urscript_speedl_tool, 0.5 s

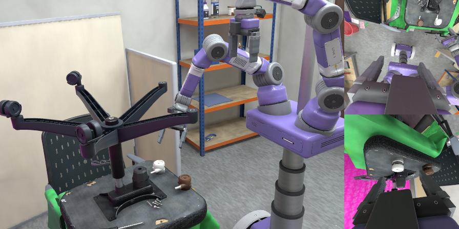R -39 670 1319, -31 74 -60, 93 12 -35, 94. L 229 223 1063, 0 100 0, -47 0 88, 94. Camera 860, -2 37 93, 100 4 0

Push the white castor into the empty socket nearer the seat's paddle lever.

speedl(in_tool([0.008, -0.015, 0.090, 0.21, -0.05, 0.55]), a=5) # right
rq_move(0) # right
speedl(in_tool([0.000, 0.000, 0.000, 0.00, 0.00, 0.00]), a=5) # left
rq_move(0) # left
